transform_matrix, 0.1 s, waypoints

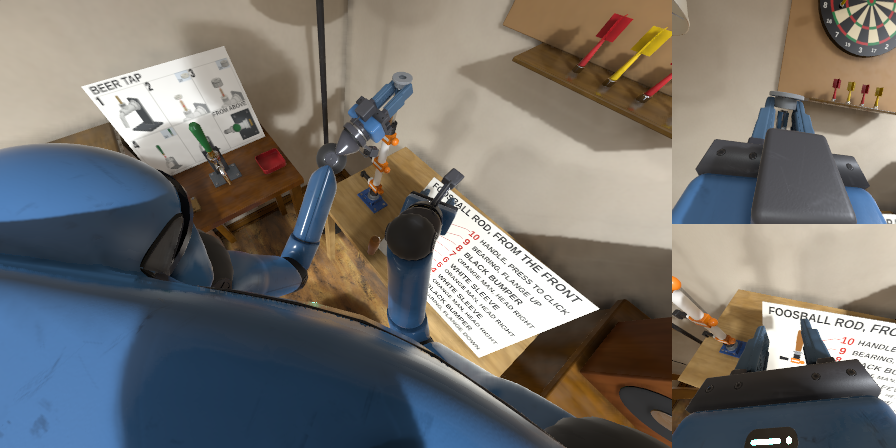R 468 -65 296, 84 -22 -50, -17 -98 13, 46. L 623 104 437, 74 -45 50, -52 -85 0, 26. Base. Camera 90 27 731, 44 20 -87, 41 -91 0
right matrix: 0.518 -0.171 0.838 0.468 0.027 -0.976 -0.216 -0.065 0.855 0.134 -0.501 0.296; gripper: 0.046
left matrix: -0.423 -0.520 0.742 0.623 0.260 -0.854 -0.451 0.104 0.868 0.002 0.497 0.437; gripper: 0.026
base: 0.000 0.000 0.000

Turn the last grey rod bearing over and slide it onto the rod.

right matrix: 0.525 -0.162 0.835 0.468 0.027 -0.978 -0.207 -0.065 0.851 0.131 -0.509 0.297
left matrix: -0.423 -0.522 0.741 0.623 0.261 -0.853 -0.452 0.104 0.868 0.002 0.497 0.417; gripper: 0.000
base: -0.001 0.000 -0.001
